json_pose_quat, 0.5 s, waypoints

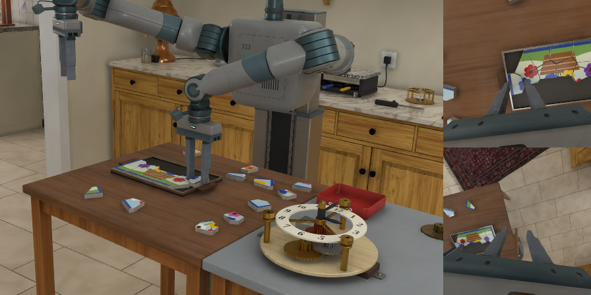R 618 -401 283, 0 0 -100, -46 -89 0, 53. L 551 38 32, 0 0 -100, -10 -100 0, 42. Base. Camera 1874 923 607, -82 -50 -29, -53 85 4
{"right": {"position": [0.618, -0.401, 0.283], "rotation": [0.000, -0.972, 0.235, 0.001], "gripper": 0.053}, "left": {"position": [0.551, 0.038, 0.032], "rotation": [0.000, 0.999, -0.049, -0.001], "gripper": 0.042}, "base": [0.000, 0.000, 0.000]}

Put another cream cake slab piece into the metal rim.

{"left": {"position": [0.552, 0.038, 0.033], "gripper": 0.057}}
